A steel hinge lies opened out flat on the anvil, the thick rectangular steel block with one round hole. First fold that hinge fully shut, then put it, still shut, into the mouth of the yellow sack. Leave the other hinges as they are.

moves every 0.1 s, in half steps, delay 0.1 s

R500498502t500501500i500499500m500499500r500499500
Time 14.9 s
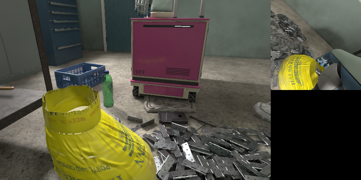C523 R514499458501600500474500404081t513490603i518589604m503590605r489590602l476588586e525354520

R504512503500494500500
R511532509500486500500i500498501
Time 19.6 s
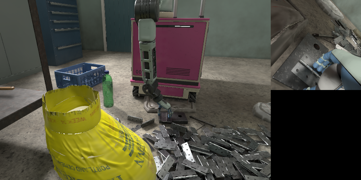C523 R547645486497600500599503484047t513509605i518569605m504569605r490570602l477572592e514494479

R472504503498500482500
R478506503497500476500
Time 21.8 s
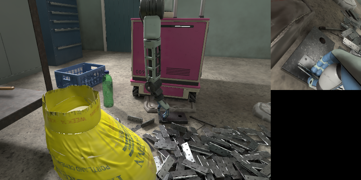C523 R545644486471596505594529485009t514532602i517551604m503555604r490559601l477555592e528488474

R525498493504500536500t500512496i500492498m500495499r500499500l500497500
R524498495504500534500t500513496i500492498m500495499r500499500l500497500
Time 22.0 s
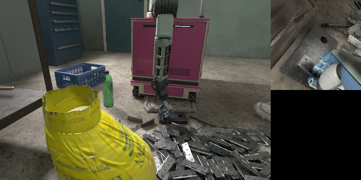C523 R546644486462592506591539485007t514532602i517550604m503553604r490559601l477554592e537487473

R518498496503500524500t501513495i500491498m500495499r500498500l500497500
R512498497502500514500t501513495i500493498m500494498l500497500
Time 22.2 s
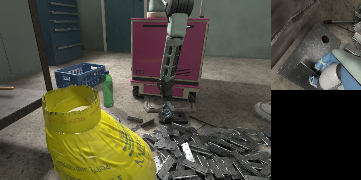C523 R548644486450586508585550486001t513536601i517546603m503552604r490558601l477552592e557487473

Rt501514493i500492497m500492497l500497500
R502500498t501515493i499490496m500495499r500498500l500497500
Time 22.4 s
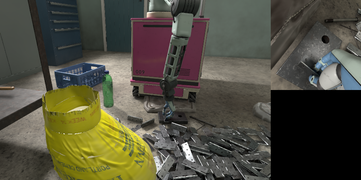C523 R549644486448585509584553487000t513536601i518546603m503548603r490557601l476550592e560487474

Rt502517492i499489496
Rt502518491m501496499r500498500l500498500
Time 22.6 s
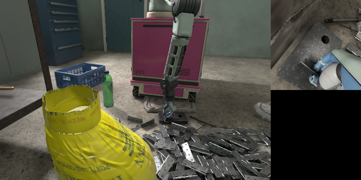C523 R549644486448585509584553487000t513536602i517546603m503547603r490556601l476548592e560487474

R502500498t501515493i500492497
R504498498497500494500t500505498i500497499m500499500r500501500l500501500
R508494497497498488500t500499500i500501500m499501500r500502500l500502500
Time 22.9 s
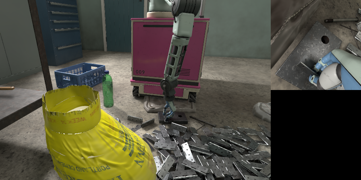C523 R549644485448585508584552487000t513536602i518545604m504547603r490555601l476547592e559487474

R506486497497498478500t500498500i500502500m499503500r500504500l500504500
R504478500496500470500i500502500r500501500
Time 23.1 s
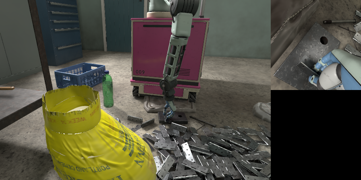C523 R551643485453588507587547487000t513535602i518547604m503548604r490556601l476549592e552485472

R500470500494500467500r500498500
R498466500494500465500t499497503i500500502m500499502r500498501l501495500
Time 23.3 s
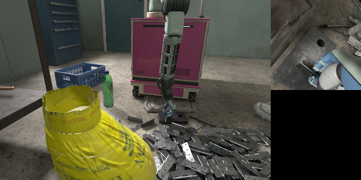C523 R551641485464593505592536486003t513534602i518548604m503550604r490557601l476551592e539483472

R492470503496500464500r500497501
R486478504496500468500t500499502i500497501m500497501r500496501l501495500
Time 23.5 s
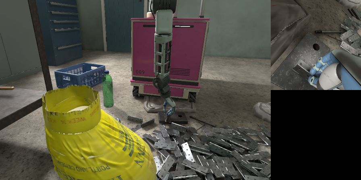C523 R551638485474596504595527485004t513533603i518549605m503550604r490556602l476550592e530483472

R486488504497500478500t500504500i500493499m500495500r500495500l500497500
R494498501498500486500t500506500m500495500r500495500l500498500e444512521
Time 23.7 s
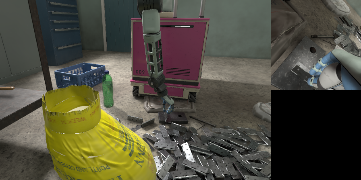C523 R550636485485599502598515485004t512531605i518548606m503548605r490554602l477546592e515483475

R500506500m500495500r500494500
R504514500t502515494i499491497m501496498r500491500
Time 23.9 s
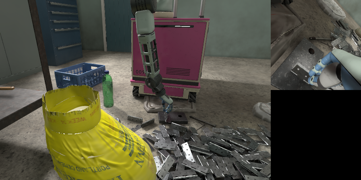C523 R550636485491600501598509485000t512534605i518544605m503545605r490551602l477545592e509484477

R512516499500500498500t504528485i498483493m501492496
R514516498500500496500t504528484
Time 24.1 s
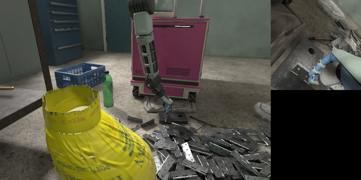C523 R551638485492600501599508485000t512538604i518543606m503543605r490545603l477544592e509487478

R512518499499500494500t504523488i498484493
R508520501499500492500t502510495i499492497m500499500
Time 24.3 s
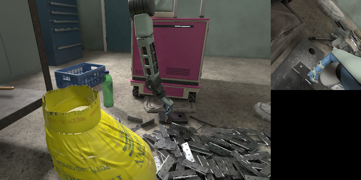C523 R552639484494600501599506485000t511541603i518542605m503541604r490542602l477544592e509489479

R504520500497500490500t501501499i500498499m500501500
R502520500499500492500t501498500i501500500m500501501
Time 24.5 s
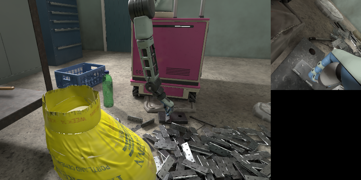C523 R553641484497600500599503485000t511540603i518541605m503542605r490542602l477544592e508492481

R500518502500500496500t501500499
R500514502
